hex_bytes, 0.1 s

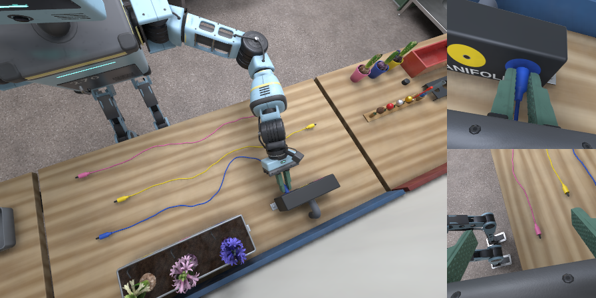R -543 452 134, 71 67 22, 27 3 -96, 110. L 255 685 103, 32 57 -76, -92 -1 -39, 15. Base. Camera 1562, 5 94 33, 100 -6 0

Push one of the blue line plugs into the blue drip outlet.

80080080080080080000080D803812800800800FF9800800800
